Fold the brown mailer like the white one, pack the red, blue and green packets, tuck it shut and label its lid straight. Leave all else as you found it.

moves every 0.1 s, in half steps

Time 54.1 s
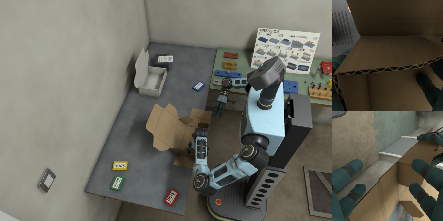C553 R564860503466553422479415452059t518462631i519538631m481538631r481462631e648803520 L526866437495600501404495528076t519549630i519457631m481454631r481548630e528804361

R476556516494500501500
R450538521
R434516523
R439482519
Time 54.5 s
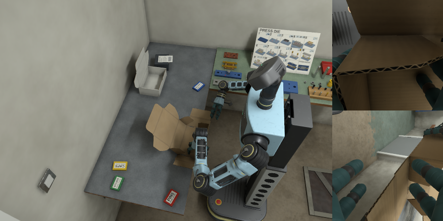C553 R560867506466550420480413454059t518462631i519538631m481538631r481462631e640809522 L526866437495600501404495528076t519549630i519457631m481454631r481548630e528804361

R455452512
R465428504499502502500
R465414495496502502500
R463410484493500503500
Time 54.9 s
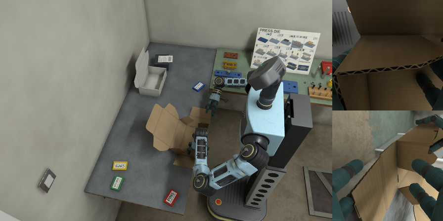C553 R551857508465550420480413455059t518462631i519538631m481538631r481462631e638808525 L526867437495600501404495528076t519549630i519457631m481454631r481548630e528804361

R459410475
R460414461
R458420450496500502500
R458428439494500501500e485502512
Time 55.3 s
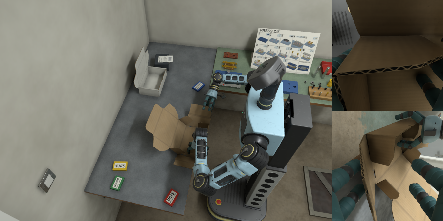C553 R545843502465548419481412456061t519461631i519538631m481538631r481462631e637807527 L526867438495600501404495528076t519549630i519457631m481454631r481548630e528804361

R456438430493500503500t500502500
R457452422493500503500
R460464416491500504500
R465476420490500505500t500502500
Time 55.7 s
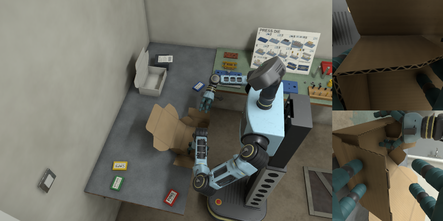C553 R538834490465545418482410459060t519461631i519538631m481538631r481462631e633809528 L526867438495600501404495528076t519549630i519457631m481454631r481548630e528804361

R473486429490500505500t500502500
R486488458496500502500
R498484485504500498500t500502500
R510472511519496493500
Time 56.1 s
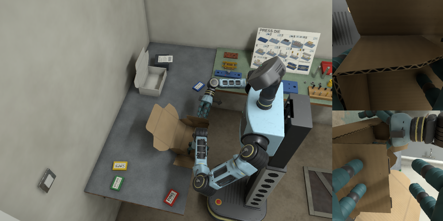C553 R535831482464542416484409462060t519462631i519538631m481538631r481462631e630811527 L526867437495600501404495528076t519549630i519457631m481454631r481548630e527804361

R516462527532494487500
R517456534541494483500
R513458536544494482500
R505464534544494482500
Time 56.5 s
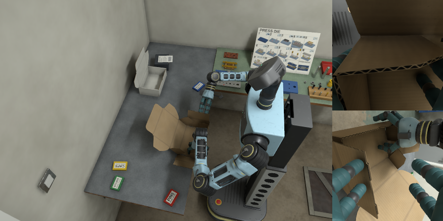C553 R538825487471561426478421443059t519463631i519538631m481538631r481462631e628804537 L526867437495600501404495528076t519549630i519457631m481454631r481548630e528804361

R495474527544492482500
R484490518545492483500
R472504511544492485500t500499500
R462520505546494486500
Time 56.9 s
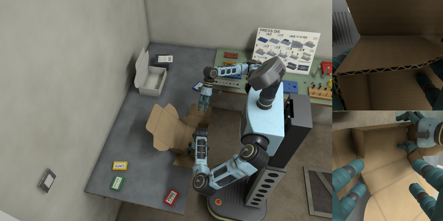C553 R537822491480578441475438426058t519463631i519538631m481538631r481462631e616795547 L526867437495600501404495528076t519549630i519457631m481454631r481548630e528804361

R456528499546494486500
R452534494546494486500
R450534490546492486500
R451536488548492487500
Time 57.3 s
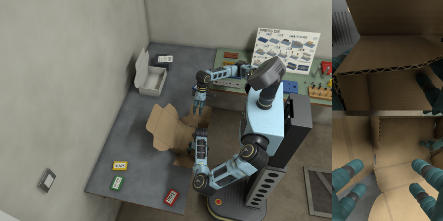C553 R529828491490594466473465410059t519462631i519538631m481538631r481462631e598798545 L526867437495600501404495528076t519549630i519457631m481454631r481548630e527804361

R451534488548492487500
R452534487547492489500e396500464
R455534489544492490500e403482471
R468524492533494492500e432480481
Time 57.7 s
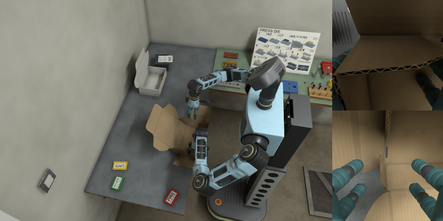C553 R522834490498599489476489404059t519462631i519538631m481538631r481462631e580799539 L526867437495600501404495528076t519549630i519457631m481454631r481548630e527804361

R483512497
hold
hold
hold
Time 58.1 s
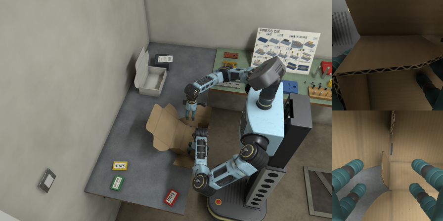C553 R519836490500600500478501403059t519462631i519538631m481538631r481462631e575797537 L526867437495600501404495528076t519549630i519457631m481454631r481548630e528804361

R500520500500498500500t500505500i500495500m500495500r500505500
R499540502
R500556504499496502500t500505500i500495500m500495500r500505500
R500560504499496502500t500504500i500495500m500495500r500505500
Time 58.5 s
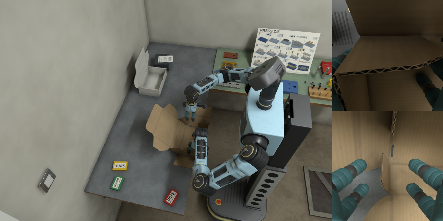C553 R519841490500600500479500402050t519467631i519534631m481534631r481466631e577799537 L526867437495600501404495528076t519549630i519457631m481454631r481548630e528804361

R500560504499494502500t500508498i500488498m500488498r500512498
R499556502t500502500i500498500m500497500r500503500
R499540502500496500500
Rm500503501
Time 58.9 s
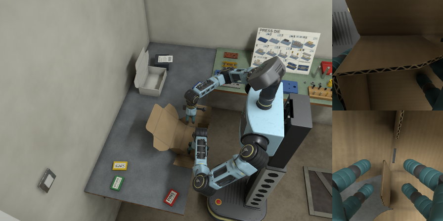C553 R519850491500600500481500402040t519471631i519527630m481527630r481472630e579801537 L526867437495600501404495528076t519549630i519457631m481454631r481548630e528804361

hold
hold
hold
Rm500492500r500508500
Rm500488500r500512500
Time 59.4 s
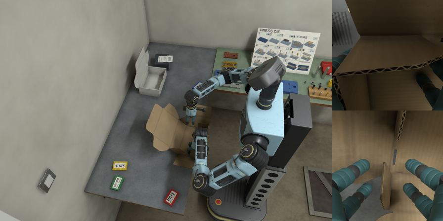C553 R519851491500600500482500402044t519470631i519530631m481528631r481472631e579801537 L526867437495600501404495528076t519549630i519457631m481454631r481548630e528804361

Rm500485498r500514498
Rm500485497r500515497
Rm500485496r500514496
Rm500487496r500513497
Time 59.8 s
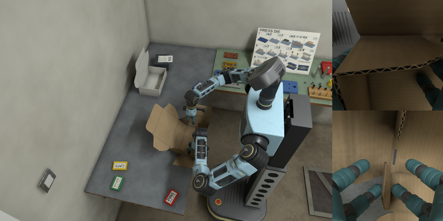C553 R519851491500600500482500402044t519470631i519530631m481511629r481489629e579801537 L526867437495600501404495528076t519549630i519457631m481454631r481548630e528804361

Rm500489497r500511497
Rm500488496r500512496
Rm500486494r500513495
Rm500485492
Rm500484491
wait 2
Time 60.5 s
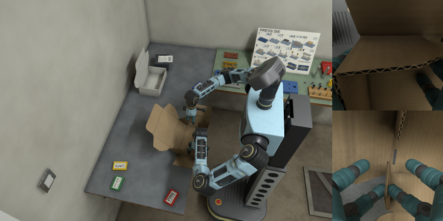C553 R519851491500600500482500402044t519470631i519530631m481506629r481492629e579801537 L526867437495600501404495528076t519549630i519457631m481454631r481548630e528804361

R515504491500504500500
R529510483500508500500
R539518475500512500500
R539524475500514500500
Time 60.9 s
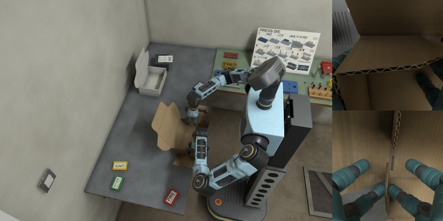C553 R522852489499600500478500402044t519470631i519530631m481506628r481492629e581802537 L526867437495600501404495528076t519549630i519457631m481454631r481548630e528804361

R538530476498514499500
R535534482498510499500
R525526487
R513516494
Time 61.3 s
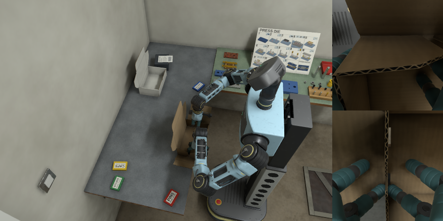C553 R528857485499600500472500404044t519470631i519530631m481506628r481492630e585804537 L526867437495600501404495528076t519549630i519457631m481454631r481548630e528804361

hold
hold
hold
Rt500517500i500490501m500489495
